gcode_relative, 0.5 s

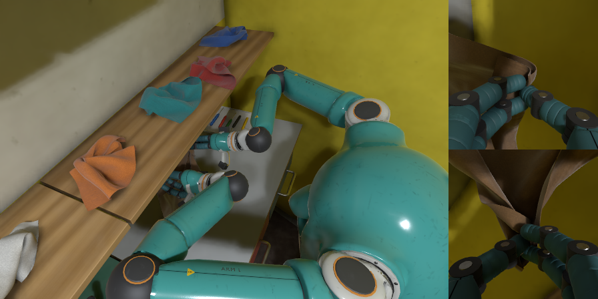R 530 -83 1054, 93 1 -38, 26 70 66, 0, tips 0 -4 145, 12 6 147, -12 4 147. L 530 88 1056, 92 -1 -39, 39 0 92, 0, tips 0 5 146, 12 -6 147, -12 -1 146. Base. Camera 141 428 1659, 34 -61 -71, -91 -42 -7

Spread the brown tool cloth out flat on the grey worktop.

T1 G91 G1 X19.5 Y-0.9 Z14.7 A0.4 B-4.0 C0.0 S0.0
T2 G91 G1 X21.9 Y1.1 Z18.1 A-0.1 B-5.3 C0.1 S0.0
